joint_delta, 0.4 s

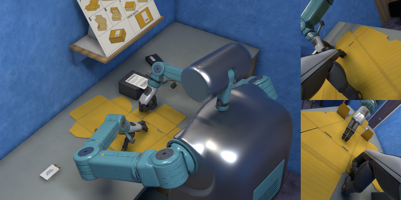R joints 59 20 -40 48 75 -80 -77, 567 -184 845, -1 -5 -100, 6 100 -5, 2, tips 16 22 106, 20 33 76, 6 43 74. L joints 73 23 -92 85 81 -43 -23, 470 1 849, 4 2 -100, -16 99 2, 96, tips 15 36 106, 21 -130 107, 5 -131 106. Torso joints 333. Base. Camera -431 811 2138, 53 -54 -65, -71 -70 -1

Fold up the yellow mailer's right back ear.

R492495513516507511520501t500500500i499500500m500500500 L494482490475491493501500t500500500i500500500m499502503 T499 B500500500
